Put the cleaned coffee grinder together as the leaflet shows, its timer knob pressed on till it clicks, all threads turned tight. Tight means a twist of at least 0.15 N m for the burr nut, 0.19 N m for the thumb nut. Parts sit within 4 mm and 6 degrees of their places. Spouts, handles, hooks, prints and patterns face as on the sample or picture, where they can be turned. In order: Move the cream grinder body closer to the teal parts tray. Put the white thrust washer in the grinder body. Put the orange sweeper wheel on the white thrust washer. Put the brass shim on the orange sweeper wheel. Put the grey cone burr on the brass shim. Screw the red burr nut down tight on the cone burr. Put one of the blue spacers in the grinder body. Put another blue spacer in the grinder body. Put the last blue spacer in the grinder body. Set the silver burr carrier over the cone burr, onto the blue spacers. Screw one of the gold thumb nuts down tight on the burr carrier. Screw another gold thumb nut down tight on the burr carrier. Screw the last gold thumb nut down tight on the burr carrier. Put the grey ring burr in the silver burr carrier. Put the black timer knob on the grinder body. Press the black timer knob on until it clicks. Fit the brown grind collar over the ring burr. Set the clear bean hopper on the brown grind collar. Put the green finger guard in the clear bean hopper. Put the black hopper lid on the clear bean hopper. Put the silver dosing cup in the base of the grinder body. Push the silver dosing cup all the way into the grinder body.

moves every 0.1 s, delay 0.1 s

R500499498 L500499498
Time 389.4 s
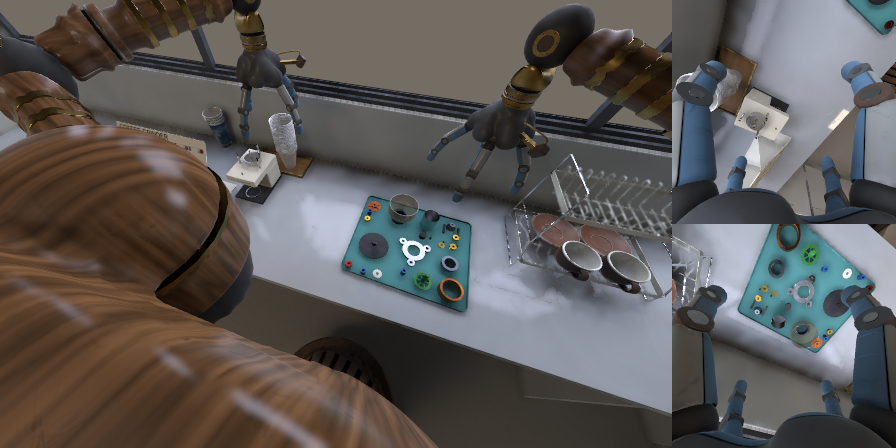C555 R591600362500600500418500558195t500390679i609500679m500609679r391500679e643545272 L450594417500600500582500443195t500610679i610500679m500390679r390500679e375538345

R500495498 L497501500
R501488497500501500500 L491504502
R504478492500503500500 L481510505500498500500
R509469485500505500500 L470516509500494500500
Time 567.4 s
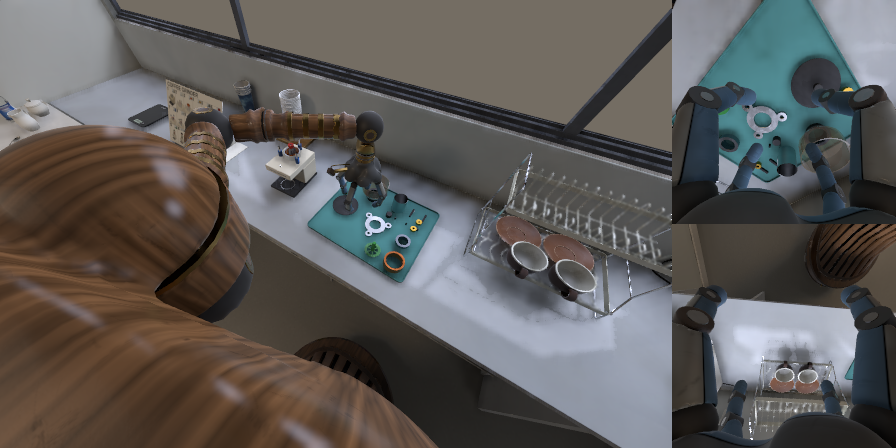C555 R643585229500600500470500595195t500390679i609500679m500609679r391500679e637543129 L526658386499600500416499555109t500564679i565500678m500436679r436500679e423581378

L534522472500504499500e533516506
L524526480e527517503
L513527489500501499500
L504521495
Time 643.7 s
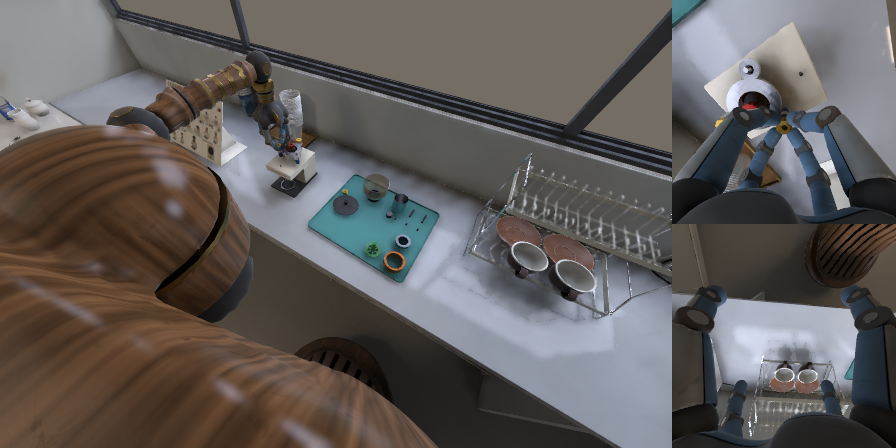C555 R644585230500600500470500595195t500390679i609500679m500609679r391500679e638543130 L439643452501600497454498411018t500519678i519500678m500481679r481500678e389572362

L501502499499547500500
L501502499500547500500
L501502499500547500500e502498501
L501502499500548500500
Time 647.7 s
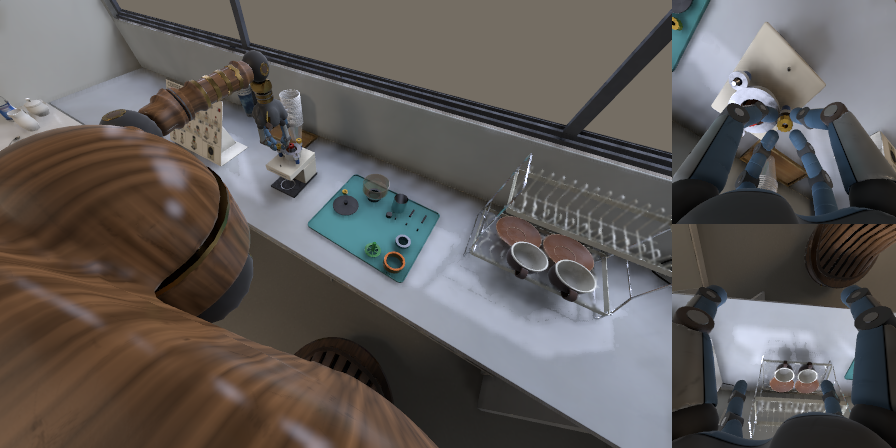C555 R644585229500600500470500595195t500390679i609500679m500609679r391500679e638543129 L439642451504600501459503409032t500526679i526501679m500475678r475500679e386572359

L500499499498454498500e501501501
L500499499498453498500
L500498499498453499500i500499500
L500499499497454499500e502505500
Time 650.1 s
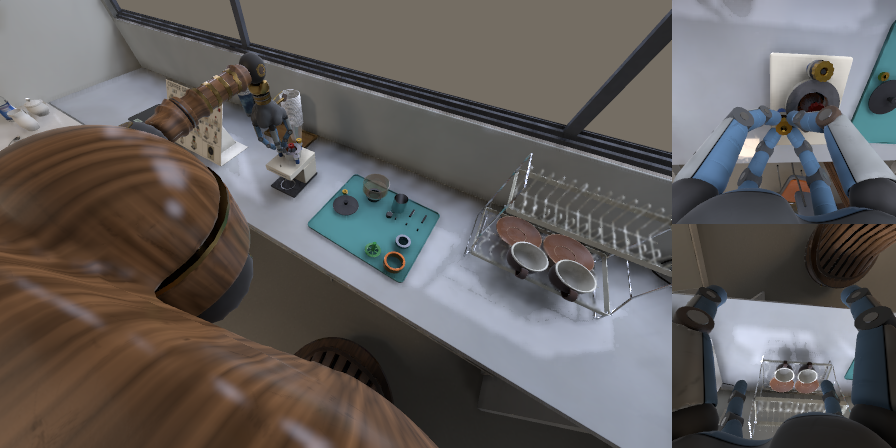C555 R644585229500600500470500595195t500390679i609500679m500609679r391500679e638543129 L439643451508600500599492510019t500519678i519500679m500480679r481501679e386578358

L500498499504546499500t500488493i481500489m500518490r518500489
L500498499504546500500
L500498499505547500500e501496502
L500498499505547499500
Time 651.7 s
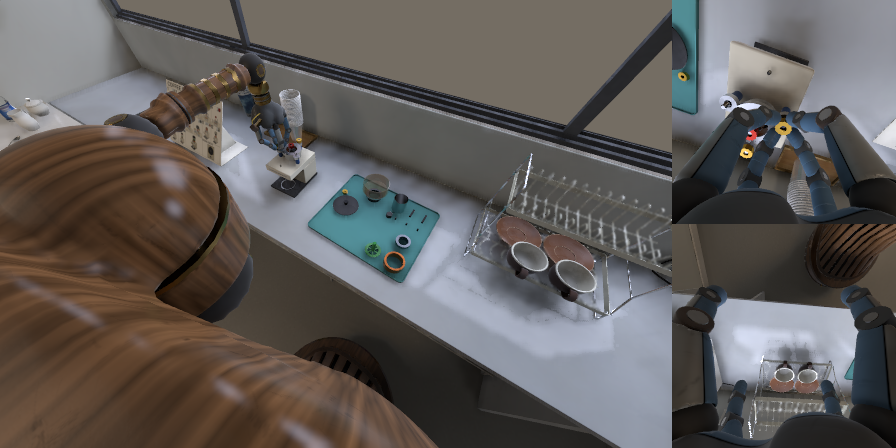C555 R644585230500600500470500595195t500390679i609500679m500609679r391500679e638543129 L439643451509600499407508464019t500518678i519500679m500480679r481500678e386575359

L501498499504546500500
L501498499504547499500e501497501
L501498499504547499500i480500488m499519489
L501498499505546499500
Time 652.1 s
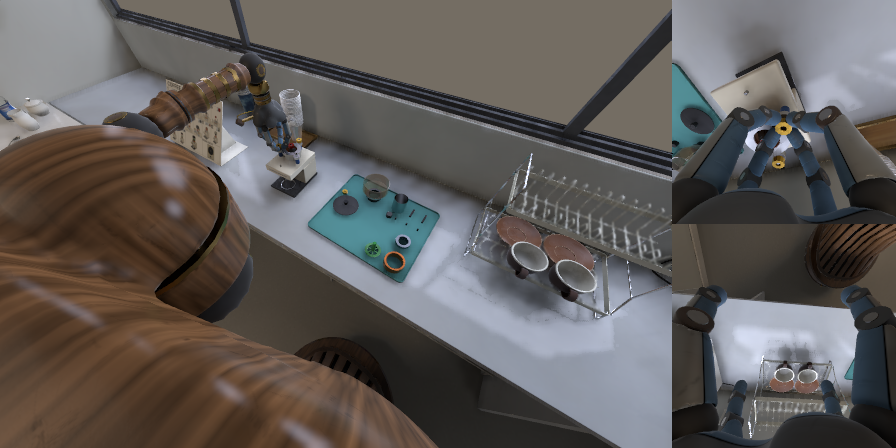C555 R644585229500600500470500595195t500390679i609500679m500609679r391500679e638543129 L439644451508600499407508535019t500518678i519500679m500480679r481500678e386573359

L501498499505546499500e499498499
L501498499504546500500
L501498499504546500500
L501498499504546499500e501499501
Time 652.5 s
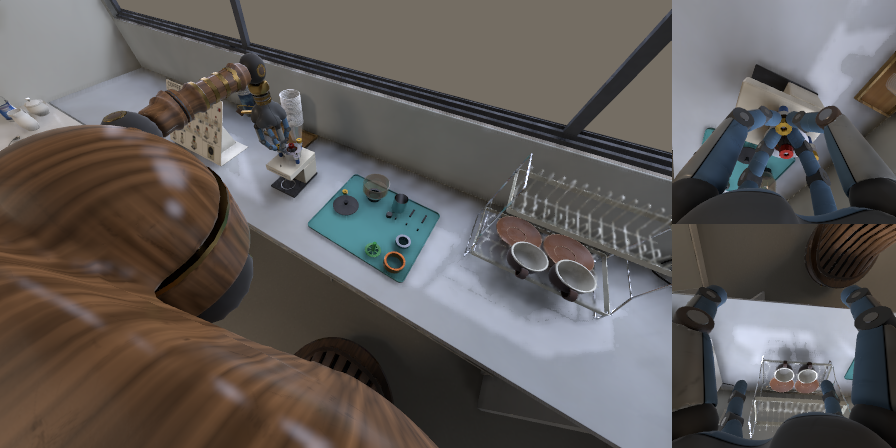C555 R644585230500600500470500595195t500390679i609500679m500609679r391500679e638543129 L439644452508600500452504588019t500518678i519499678m499480679r481500678e386573359

L501498499504547499500t500490495i482500490r517500491
L501498498504547500500t500495498i491500496m500509496r508500496e501497501
L501498498504546499500t500501500i500501500m501500500r501500500
L501498498504539499500i501500500m500499500r499500500
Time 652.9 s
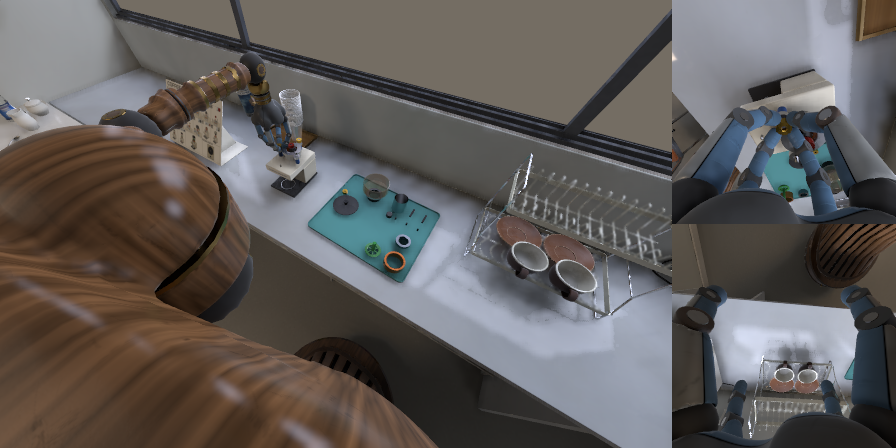C555 R644585229500600500470500595195t500390679i609500679m500609679r391500679e638543129 L439643452508600499522499597021t500519678i520499679m499479679r480501679e386572359

L500499498502520500500t500501499i501500499m500499499r499500499
L500499499501505500500t500502499i501500499m500498499r498500499
Li502500500m500497500r497500500
Li502501500
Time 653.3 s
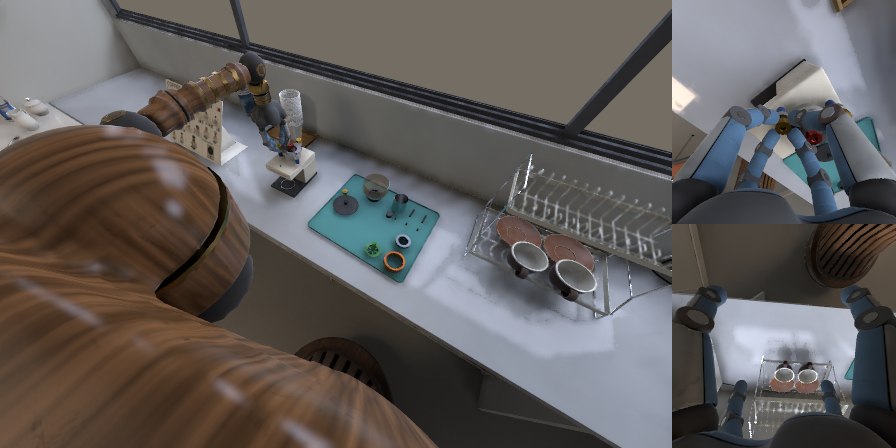C555 R644585229500600500470500595195t500390679i609500679m500609679r391500679e638543129 L439643452509600500540497592026t500522677i522499679m499476679r478501678e385573359

Lm500499500
hold
L499499498t500501501i501500500
Lt500502501r499499500
Lt500502501
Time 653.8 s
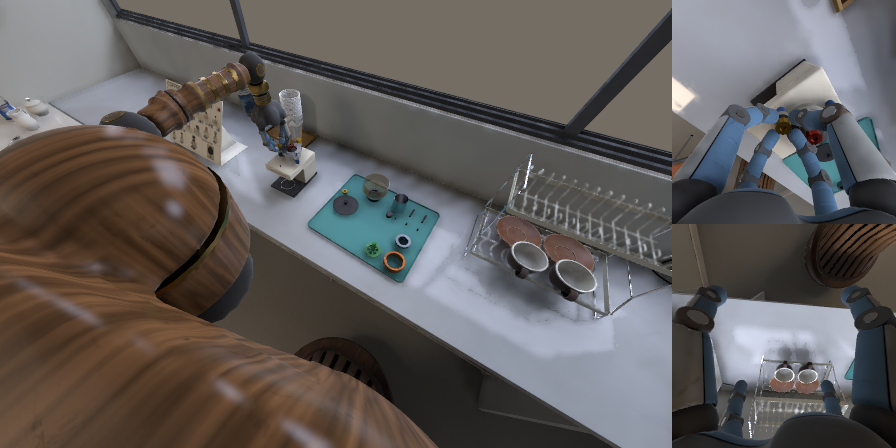C555 R644585229500600500470500595195t500390679i609500679m500609679r391500679e638543129 L439643451509600500539497592028t500523678i524500679m499476679r476500679e385573358

hold
hold
L499497499498480500500e502497502
L499496499496460500500
L500495498496454500500e501498501
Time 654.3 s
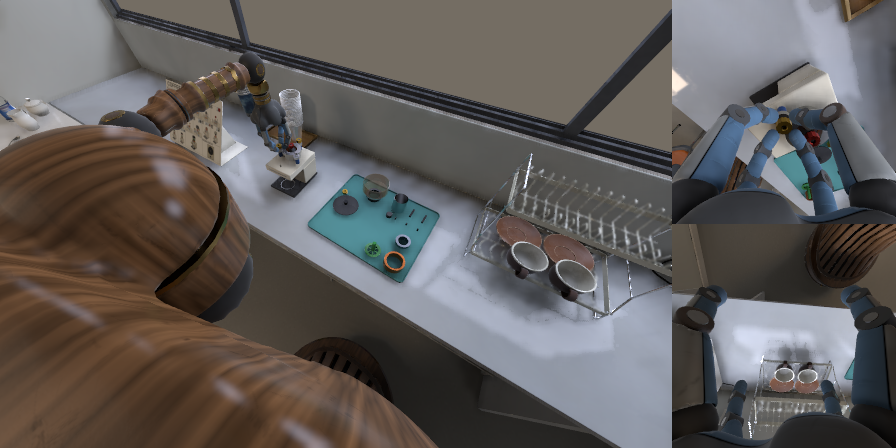C555 R644585229500600500470500595195t500390679i609500679m500609679r391500679e638543129 L439643452509600500510499600029t500524678i524500679m499476679r475500679e385573359

L501496498496454500500e501497501
L500495499496454500500e502498502
L500497499496454500500e503501503
L500499499496454500500
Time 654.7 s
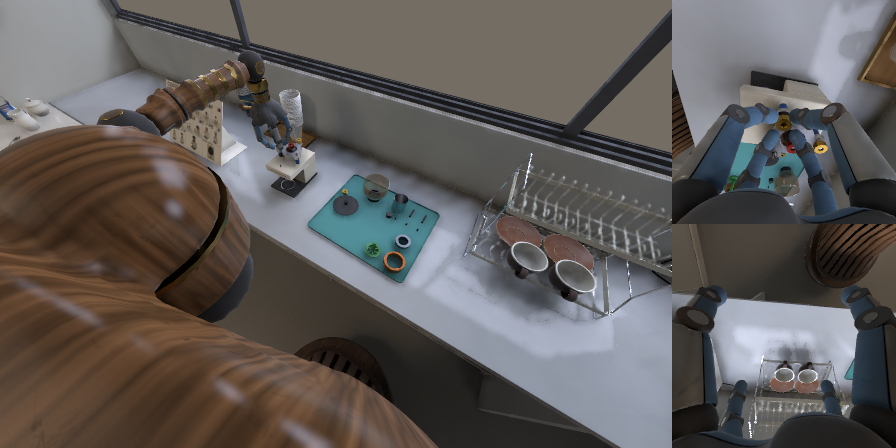C555 R644585229500600500470500595195t500390679i609500679m500609679r391500679e638543129 L439641451509600500442505582029t500524678i524500679m499476679r475500679e385572359

L500499499496454500500e502500502
L499499498496454500500
L500499498496454500500
L500499499496454500500e503500503
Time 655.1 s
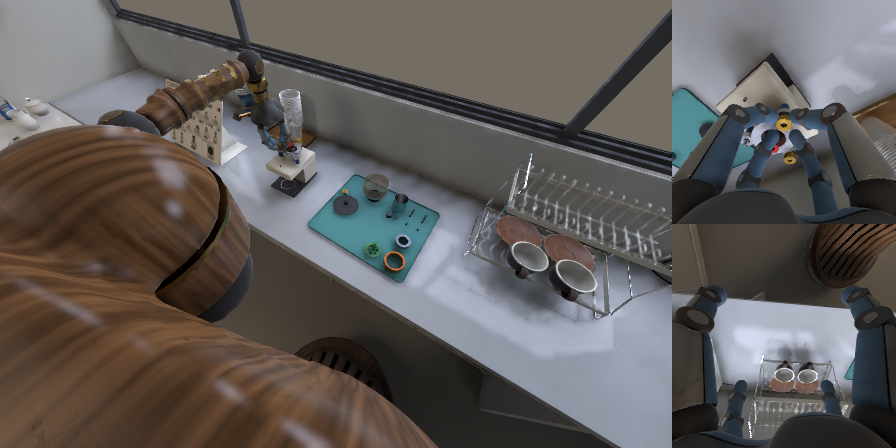C555 R644585229500600500470500595195t500390679i609500679m500609679r391500679e638543129 L439641451509600500403509523029t500524678i524500679m499476679r475500679e385573358

L500499499496454501500
L500499499496453500500
L500499499496453500500e501501500
L499499498496454500500
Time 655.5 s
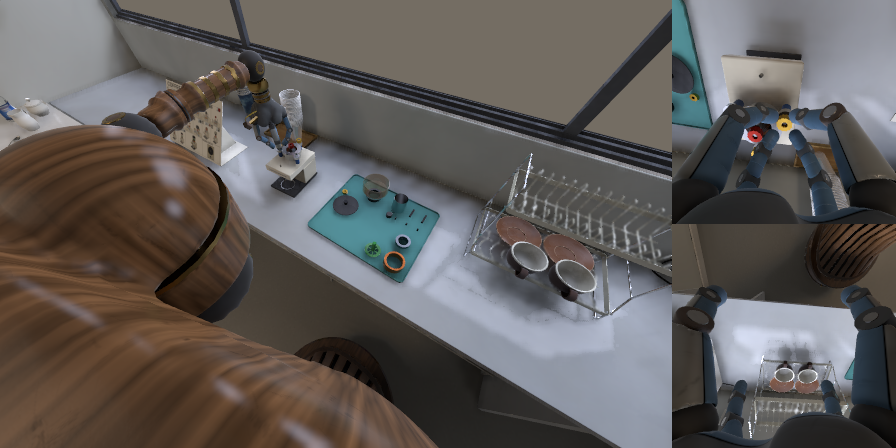C555 R644585229500600500470500595195t500390679i609500679m500609679r391500679e638543129 L439642452509600500412508453029t500524678i524500679m499476679r475500679e385573358

L500499498496454500500e502500502
L500499499496454500500
L500498499496454500500e502502501
L500499498496454500500
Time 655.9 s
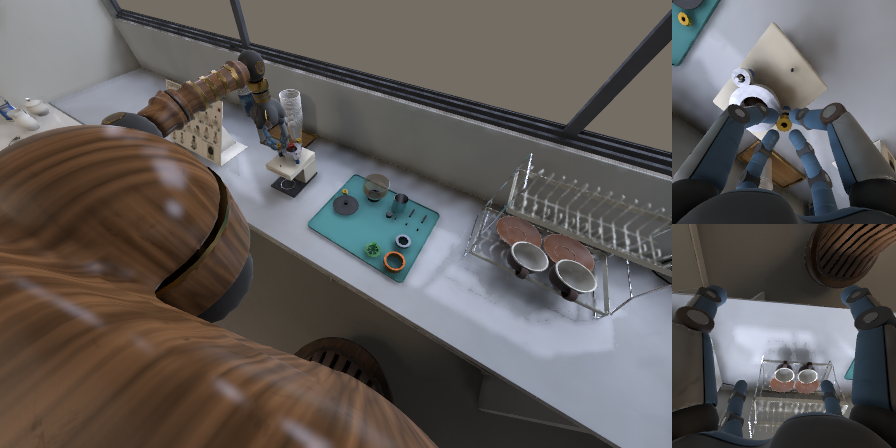C555 R644585229500600500470500595195t500390679i609500679m500609679r391500679e638543129 L439641451508600500465503406029t500524678i524500679m499476679r475500679e386574359

L500499499496454500500e502502501
L500499499496454500500
L500499499496454500500e501500500
L500499499496454500500
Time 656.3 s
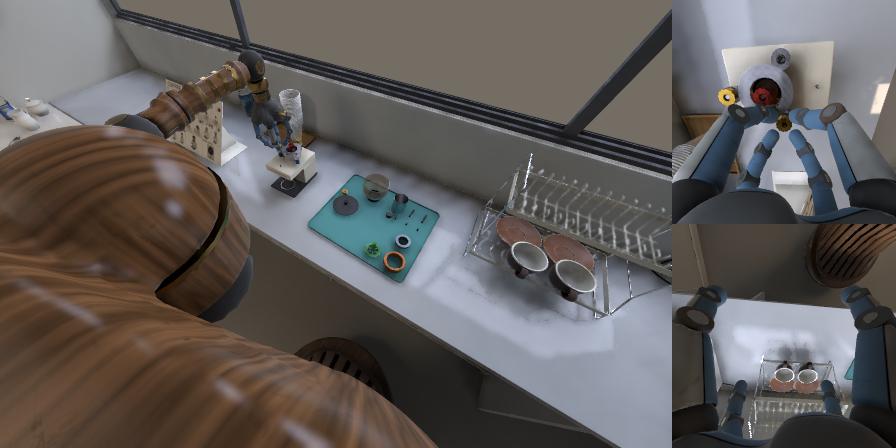C555 R644585229500600500470500595195t500390679i609500679m500609679r391500679e638543129 L439642451508600499535497406029t500524678i524500679m499476679r475500679e386574359

L499498499496454500500e501502500
L500499498497454500500
L500500498497453500500e501503501
L500501499496453500500
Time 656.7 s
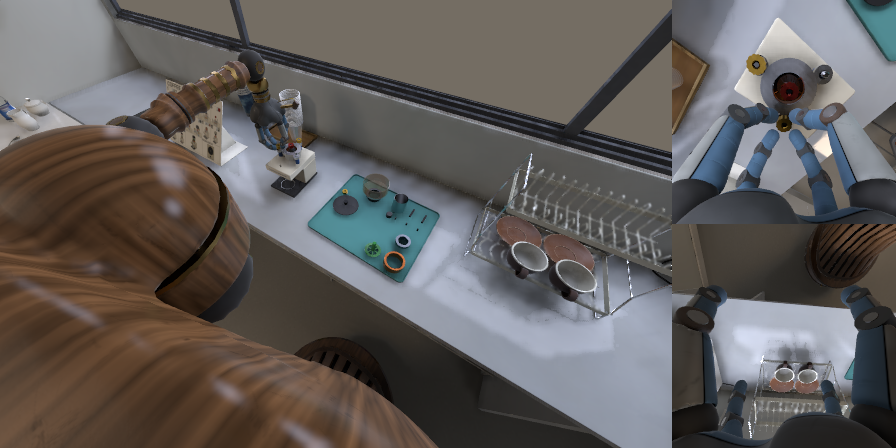C555 R644585229500600500470500595195t500390679i609500679m500609679r391500679e638543129 L439642451509600500588492453029t500524678i524500679m499476679r475500679e386576358

L499501499496454500500e502503501
L500502498496454500500
L500502498496454500500t500498500i497500500m501503500r503500500e501503500
L500501499496454500500t500496500i495500500m501505500r505500500
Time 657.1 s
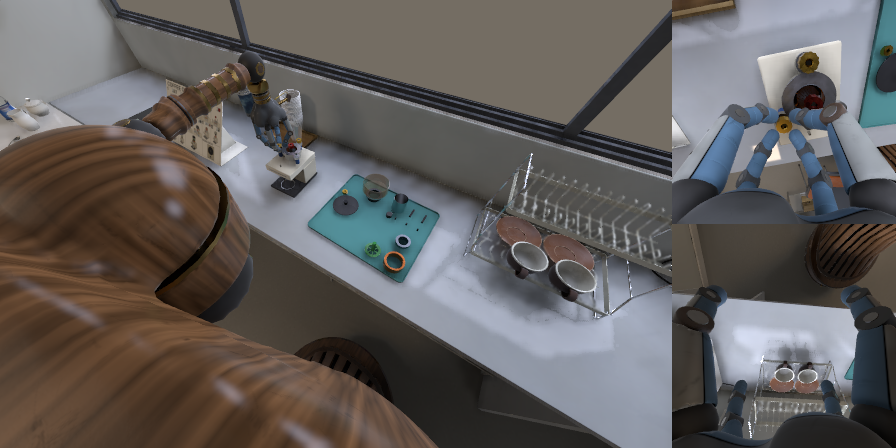C555 R644585229500600500470500595195t500390679i609500679m500609679r391500679e638543129 L439643451509600499597492523028t500524678i524500679m500476679r476500679e386577358

L499500499496455500500m500505500r505500500e502503501
L500500499498470500500t500496501i495500500m500505500r505500500
L500499499500489500500t500499499i497500498m500503498r503501498
L500499499500498500500t500494496i490500494m500510494r511501494
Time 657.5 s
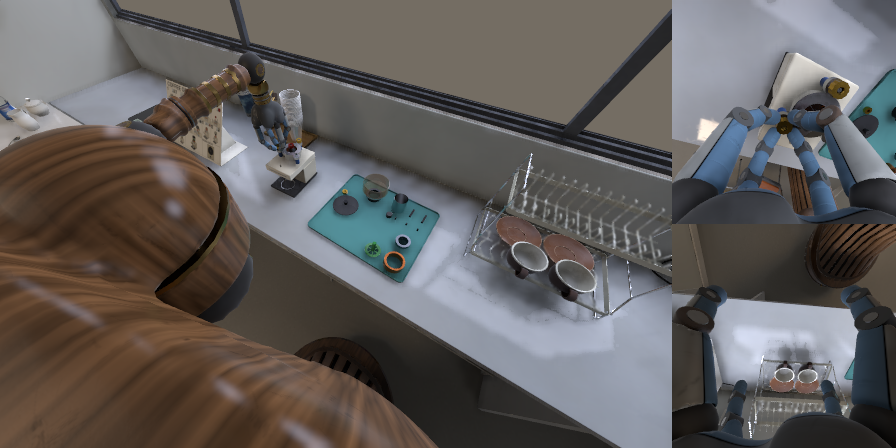C555 R644585229500600500470500595195t500390679i609500679m500609679r391500679e638543129 L439643451509600500577493563022t500521680i520500680m501480680r479499680e386578358

Lt500489493i483500490m499517490r517501490
L500499499500502500500t500488493i482499489m499518489r519501489
L500498499502517500500i483500490m499518490
L500498499504535500500e500495501
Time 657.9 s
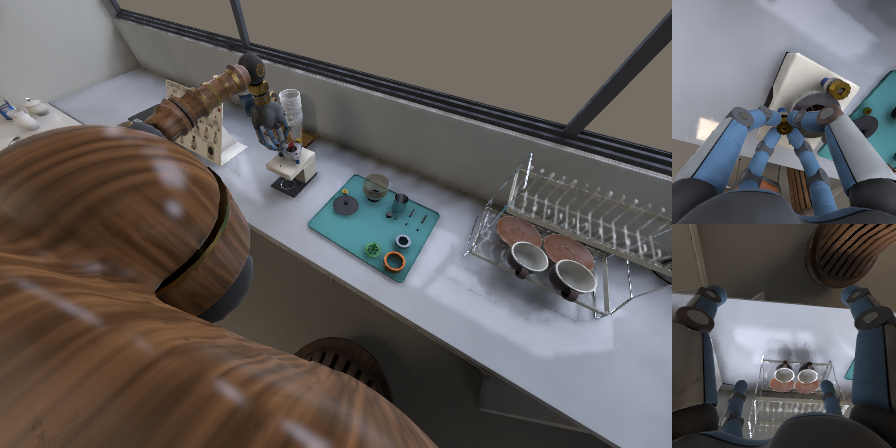C555 R644585229500600500470500595195t500390679i609500679m500609679r391500679e638543129 L439643451509600499584493554019t500520678i519500678m500481678r480500678e386579358

L500498499504544500500
L500498499504546500500
L500498499504547500500e501496501
L500498499504547500500
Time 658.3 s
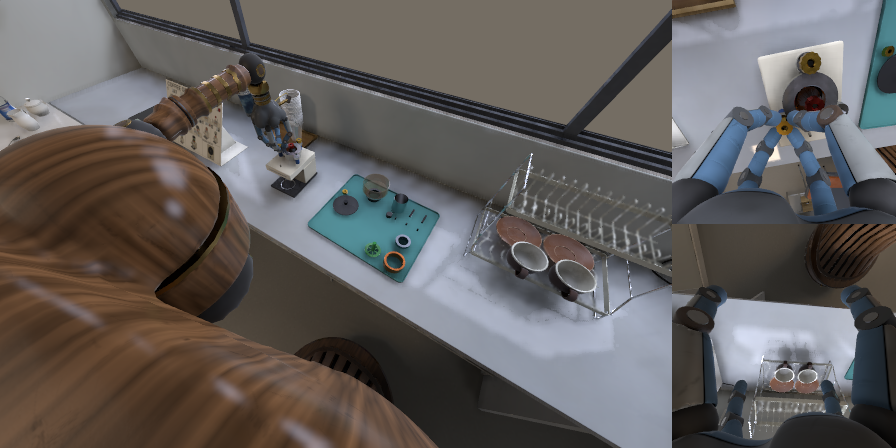C555 R644585229500600500470500595195t500390679i609500679m500609679r391500679e638543129 L439644451508600499599492487019t500520678i519500678m500481678r480500678e386577358

L500498499504546499500e500497500
L500498499504546499500
L500498499505546500500e501497502
L500498499505546500500
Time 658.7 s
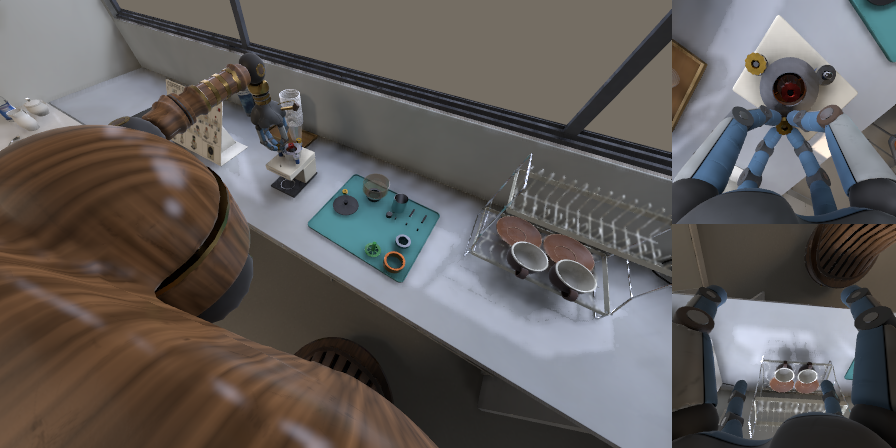C555 R644585229500600500470500595195t500390679i609500679m500609679r391500679e638543129 L439644451508600500566494425019t500520678i519500678m501481678r481500678e386575359

L500498499504546499500e501498501
L500498499504547499500
L500498499504547500500e502497502
L500498499504546500500
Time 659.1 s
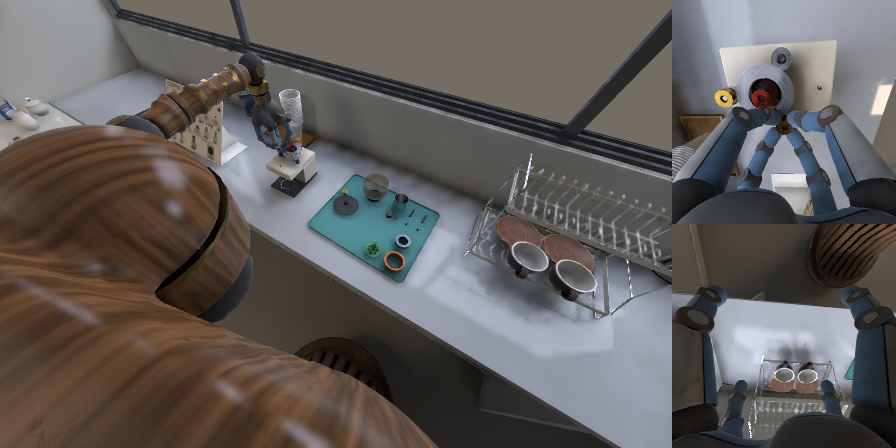C555 R644585229500600500470500595195t500390679i609500679m500609679r391500679e638543129 L439644452508600499500499400019t500520678i519500678m501481678r481500678e386575359

L500498498504546499500e500498500
L500498498505546499500i482499490m498517491r516501491
L500498499505546500500e500498500
L500498499504546500500
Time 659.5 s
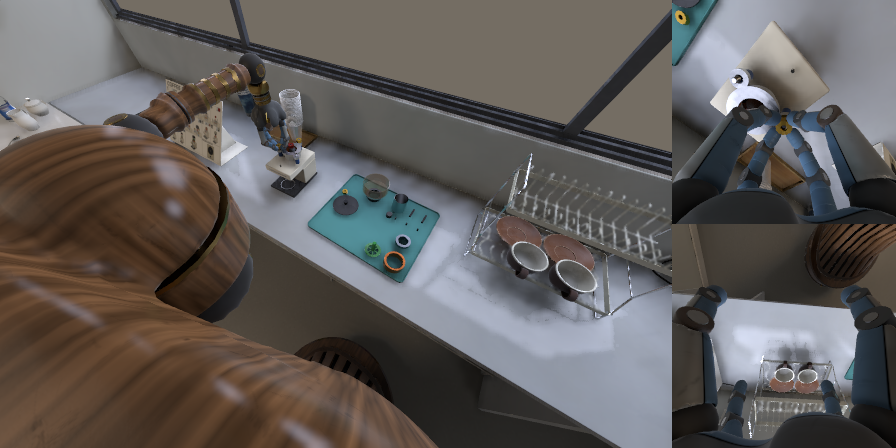C555 R644585229500600500470500595195t500390679i609500679m500609679r391500679e638543129 L439644451508600500435505425019t500519677i520500678m501481679r481500678e386574358

L500498499504547499500e501498501
L500498499504547499500m499518489
L500498499504546500500
L500498498504546500500e501498501
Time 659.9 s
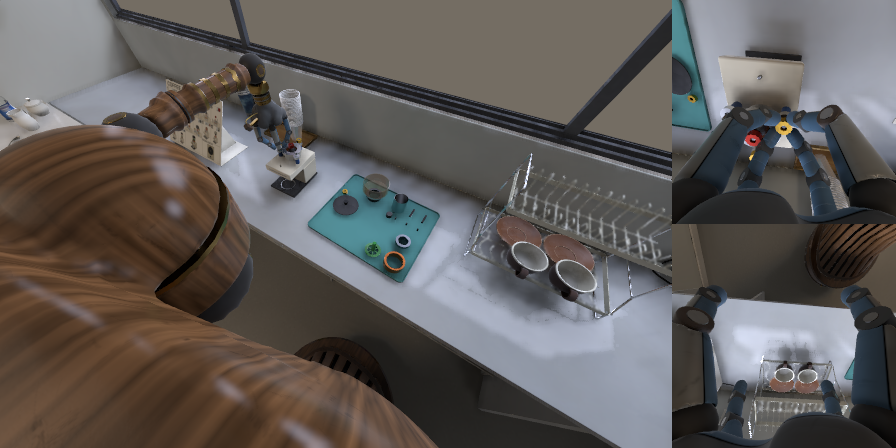C555 R644585229500600500470500595195t500390679i609500679m500609679r391500679e638543129 L439644451508600499401508487019t500519677i519499678m501481679r481500678e386574359

L500498498504546500500
L500498499504546499500e501497501
L500498499504546499500
L500498498505547500500
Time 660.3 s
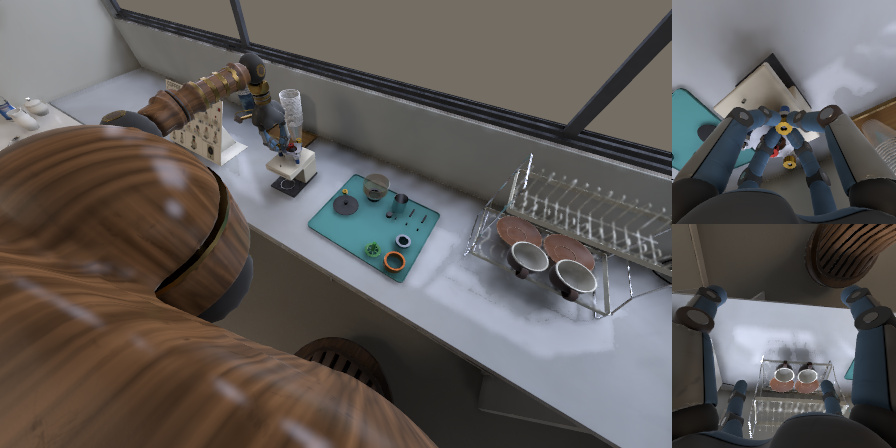C555 R644585229500600500470500595195t500390679i609500679m500609679r391500679e638543129 L439644451509600499417508555019t500519677i519499678m500481679r481500678e386573359

L500498498505547500500e501498502
L500498499504546499500
L500498499504546499500e502500502
L500498499504546500500t500492496i486500492m499515491r514501492
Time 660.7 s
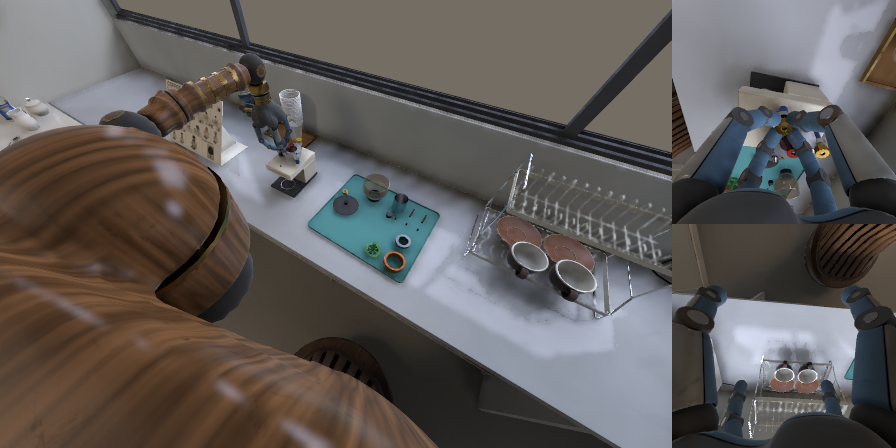C555 R644585229500600500470500595195t500390679i609500679m500609679r391500679e638543129 L439644451509600500474503597019t500519677i519499678m500481678r480500678e385573359

L500498499504546500500t500497498i495500497m500506497r506500497e502498502
L500498499504546499500t500501500i501500500m500499500r500499500
L500498498503534499500i501500500r499500500
L500499498502515500500t500501500i502500500m500499500r499500500e500498500
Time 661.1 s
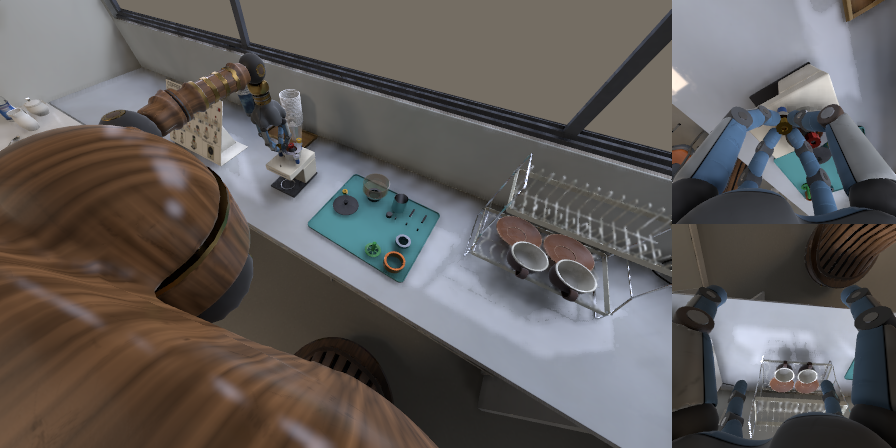C555 R644585229500600500470500595195t500390679i609500679m500609679r391500679e638543129 L439643451509600499537497593023t500521678i521499678m500479679r478500679e385573359

Lt500501499m500499499r499500499
hold
Lm501499500
L500497499499487500500
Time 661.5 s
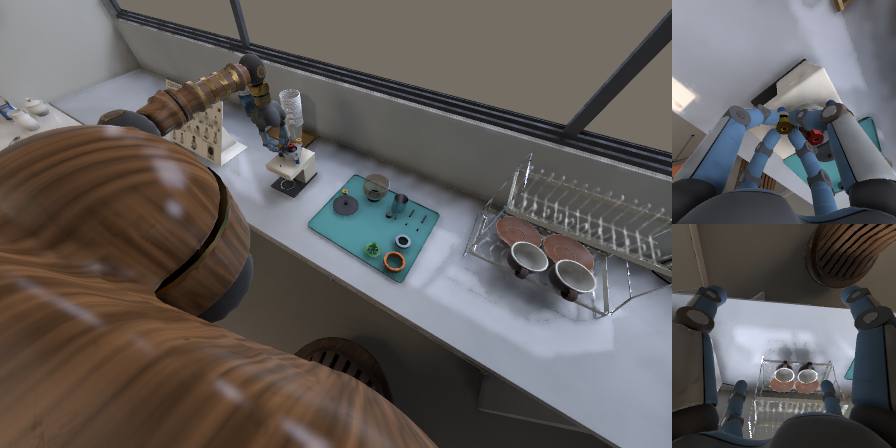C555 R644585229500600500470500595195t500390679i609500679m500609679r391500679e638543129 L439644451508600500540497592025t500522677i522499678m500478678r478500678e385572359

L500496499497468500500
L500496499496457500500e502497502
L500496499496454500500t500499500e501496501
L500495499496454500500e501500500
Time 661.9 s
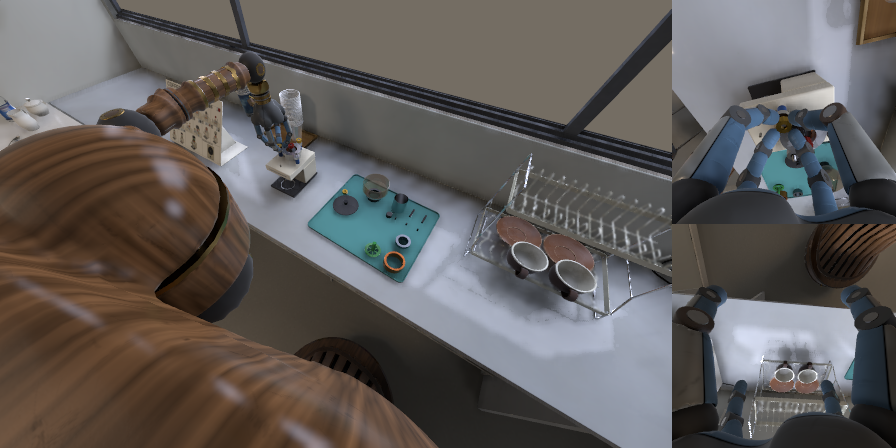C555 R644585229500600500470500595195t500390679i609500679m500609679r391500679e638543129 L439642451509600500482502598025t500522677i522499678m500477679r478500678e385571359

L500497498496454500500e502500502
L500499499496454500500t500500501i501500500m500498500r499500500
L500499499496453500500t500501501
L500499499496453500500i502501500e502500502
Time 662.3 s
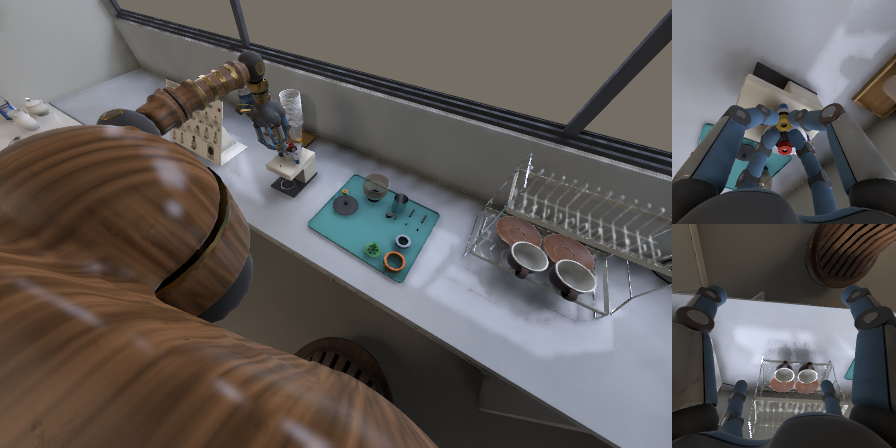C555 R644585229500600500470500595195t500390679i609500679m500609679r391500679e638543129 L439642451509600500422507562026t500522678i523499678m500476679r477500678e385572359

L500498499496454500500t500502501r499500501
L500498499496454500500
L500499498496454500500e502500502
L500499499496454500500t500501500
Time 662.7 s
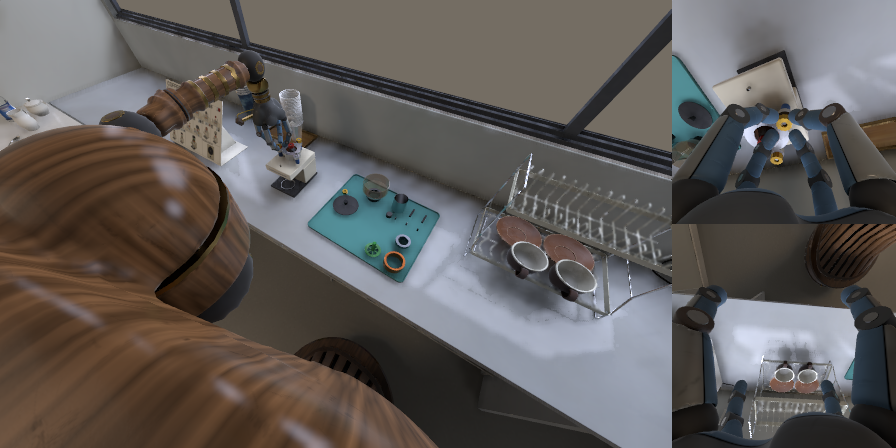C555 R644585229500600500470500595195t500390679i609500679m500609679r391500679e638543129 L439642451509600500401509494028t500523678i524500678m500476679r476500679e385572359

L499499499496454500500r499500500e502500502
L500499498496454500500
L500498499496454500500i501500501e502499502
L500499499496454500500
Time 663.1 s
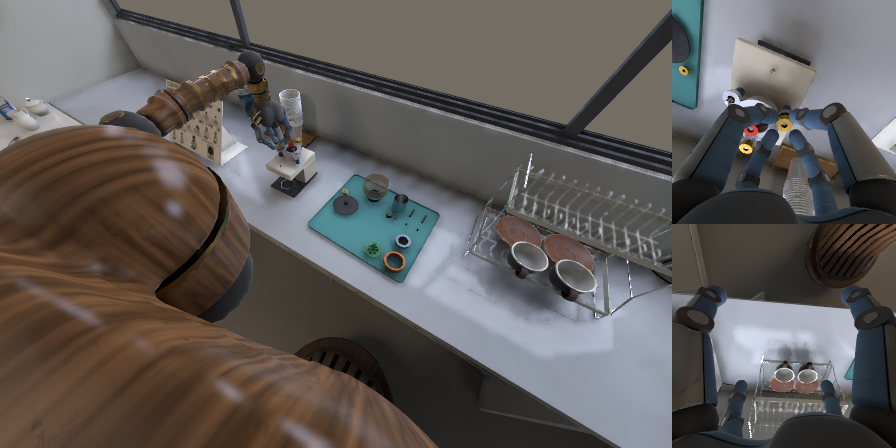C555 R644585229500600500470500595195t500390679i609500679m500609679r391500679e638543129 L439642451509600500429506430029t500524678i524500678m500476679r475500679e385572359

L499499499496454500500
L500499498496454500500t500501501e502501502
L500499498496453500500
L500499499496453500500
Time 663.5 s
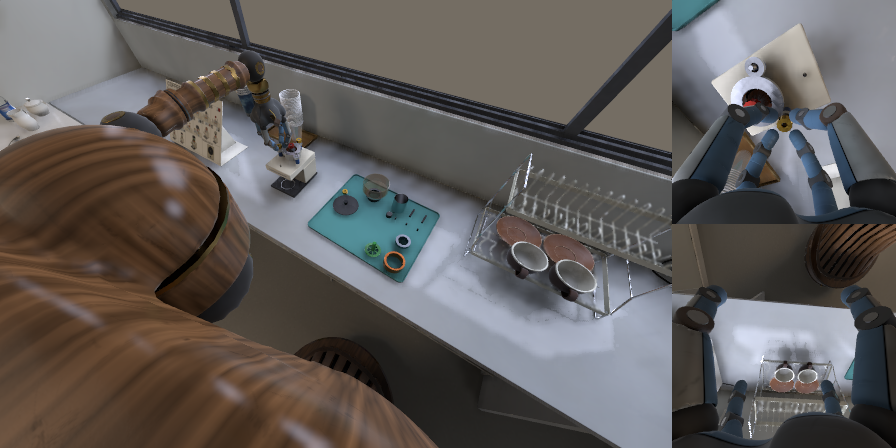C555 R644585229500600500470500595195t500390679i609500679m500609679r391500679e638543129 L439642451509600500493501400030t500525679i525500679m500476679r475500679e385573358

L499499499496454500500e503501503
L500499498496454500500
L500499498496454500500e501499501
L500499499496454500500
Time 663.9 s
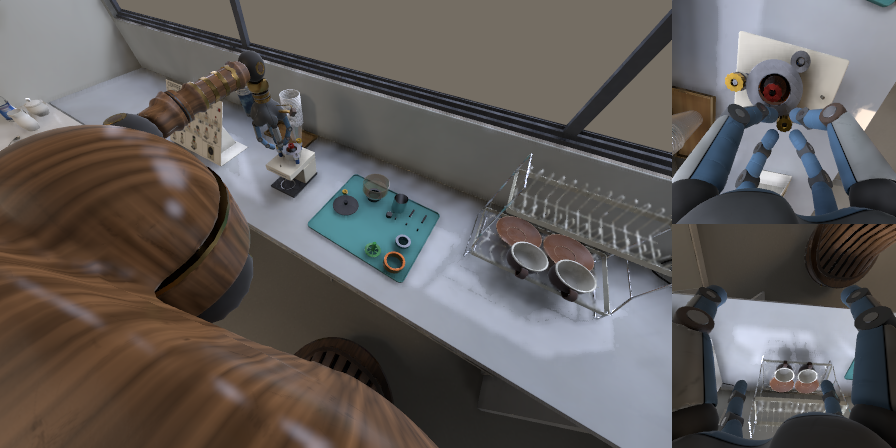C555 R644585229500600500470500595195t500390679i609500679m500609679r391500679e638543129 L439642451509600500560494420030t500525679i525500679m500476679r475500679e386574359

L500499499496454500500
L500500498496454500500e502504501
L500501499496454500500
L500501499497454500500e501502501
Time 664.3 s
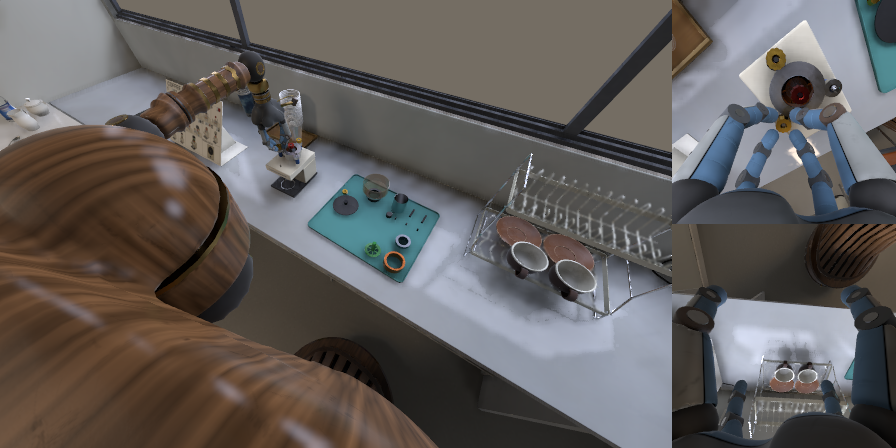C555 R644585229500600500470500595195t500390679i609500679m500609679r391500679e638543129 L439642451509600499598491480030t500525679i525500679m500476679r475500679e386576359

L500502499497454500500t500498500i498500500m500501500r501500500
L499501499496454500500t500494500i494500500m500505500r505500500e501502500
L499501498496454500500
L500500499497463501500t500494500i494500500m500505500r505500500
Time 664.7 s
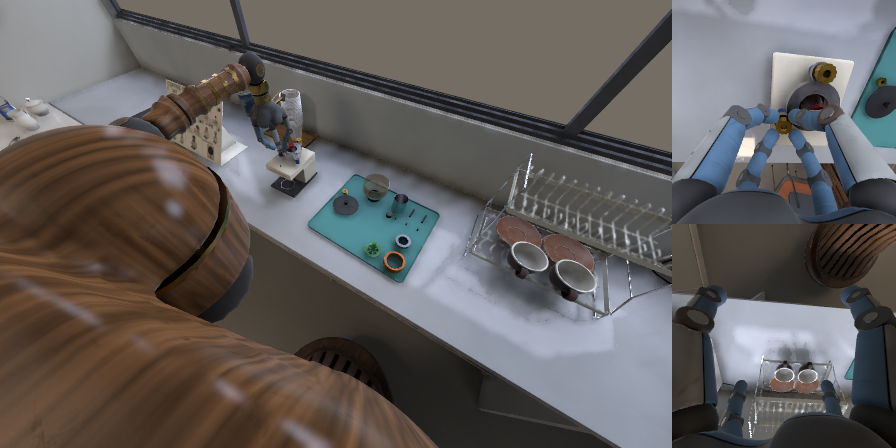C555 R644585229500600500470500595195t500390679i609500679m500609679r391500679e638543129 L439643451509600500587492549023t500521680i521500680m501479679r478500679e386577358

L500500499498481500500t500499499i498500499m499500500r506500500
Lt500494497i492500496m499507496r507500496
L500500498500500500500t500490494i485500492m499515492r514501492
Lt500487493i482500490m499518490r516501490
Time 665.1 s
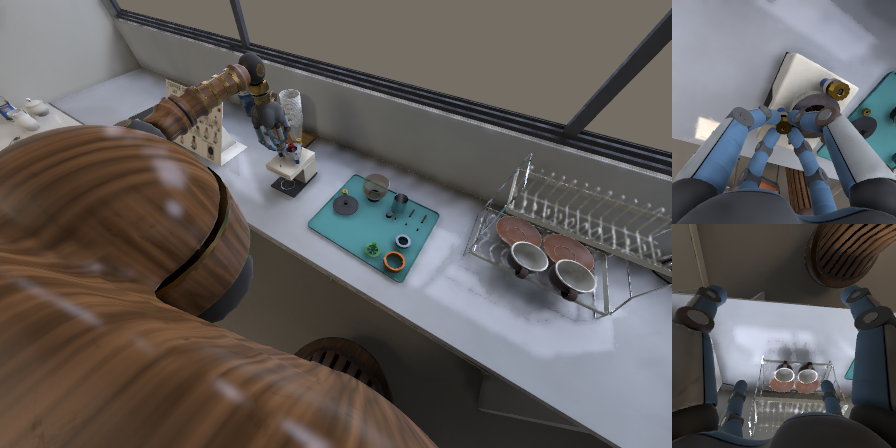C555 R644585230500600500470500595195t500390679i609500679m500609679r391500679e638543129 L439643452509600499577493563020t500519679i520500679m501480679r480500679e386578359

Lt500490495i486500492m499514493r513500493
L500499498501509500500m500513493e501496502
L500499498503528500500
L500499498504542500500i486501492m501514492r514499492
